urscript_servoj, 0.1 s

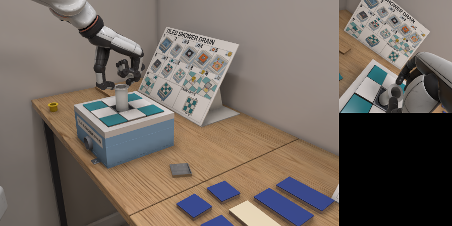R joints 47 -9 121 -19 35 8, 416 -376 174, 2 0 -100, 55 -83 2, 20, tips 24 38 154, 24 95 157, 9 63 96, -14 58 85, -30 57 77. Torso joints 458. Base. Camera -471 -483 492, 91 -4 -41, -3 -100 1
servoj([0.8164, -0.1564, 2.1197, -0.3375, 0.6124, 0.1453])
rq_move(217)
set_thumb([0.024, 0.038, 0.154])
set_index([0.024, 0.095, 0.157])
set_middle([0.009, 0.063, 0.096])
set_ring([-0.014, 0.058, 0.085])
set_little([-0.030, 0.057, 0.077])
set_torso([0.458])
set_base([0.000, 0.000, 0.0000])

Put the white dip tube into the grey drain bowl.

servoj([0.8165, -0.1507, 2.1278, -0.3377, 0.5950, 0.1557])
rq_move(245)
set_thumb([0.024, 0.040, 0.154])
set_index([0.024, 0.093, 0.156])
set_ring([-0.014, 0.059, 0.085])
set_little([-0.029, 0.057, 0.077])
